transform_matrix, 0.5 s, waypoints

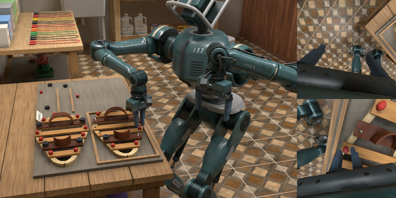R 363 -49 74, -1 1 -100, 100 0 -1, 23. L 380 342 274, 0 0 -100, 0 -100 0, 110. Base. Camera 1371 1055 855, -63 -66 -41, -72 69 0
right matrix: 0.001 1.000 -0.005 0.363 1.000 -0.001 0.015 -0.049 0.015 -0.005 -1.000 0.074; gripper: 0.023
left matrix: 1.000 0.000 0.003 0.380 0.000 -1.000 -0.003 0.342 0.003 0.003 -1.000 0.274; gripper: 0.110
base: 0.000 0.000 0.000

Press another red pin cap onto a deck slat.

right matrix: 0.000 1.000 -0.005 0.363 1.000 0.000 0.014 -0.050 0.014 -0.005 -1.000 0.074; gripper: 0.000
